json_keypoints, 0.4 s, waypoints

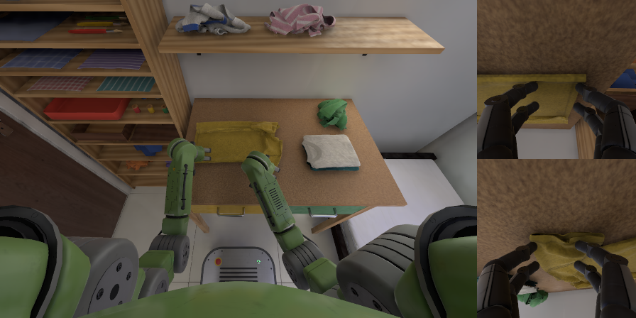R 493 -125 825, 44 -28 -85, 53 85 0, 58, tips 18 -37 147, 18 37 147, -18 37 147, -18 -37 147. L 568 188 825, 52 -1 -85, 0 100 0, 58, tips 18 37 147, 18 -37 146, -18 -37 146, -18 37 147. Base. Head 0 57. Camera 102 0 1515, 54 0 -84, 0 -100 0
{"right": {"points": [440.0, -92.2, 927.6, 472.5, -158.5, 825.3, 513.7, -92.0, 825.2], "thumb": [18.2, -37.3, 146.6], "index": [18.4, 37.0, 146.6], "middle": [-18.4, 37.0, 146.5], "ring": [-18.4, -37.2, 146.9]}, "left": {"points": [505.0, 189.0, 927.5, 568.0, 227.2, 825.1, 567.6, 149.5, 825.4], "thumb": [18.5, 36.8, 146.6], "index": [18.4, -37.0, 146.4], "middle": [-18.4, -36.8, 146.5], "ring": [-18.4, 36.9, 146.5]}, "base": [0.0, 0.0, 0.000], "head": [-0.001, 1.000]}

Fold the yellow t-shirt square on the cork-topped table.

{"right": {"points": [440.5, -91.5, 927.3, 487.3, -134.8, 824.9, 500.0, -114.4, 824.9], "thumb": [18.2, -10.9, 139.4], "index": [18.4, 1.3, 135.4], "middle": [-18.4, 1.6, 135.3], "ring": [-18.4, -1.2, 135.1]}, "left": {"points": [504.8, 187.5, 926.7, 567.7, 199.8, 824.4, 567.6, 173.9, 824.5], "thumb": [18.5, 11.6, 139.4], "index": [18.4, -2.4, 135.8], "middle": [-18.4, -2.0, 135.8], "ring": [-18.4, 2.1, 135.9]}}
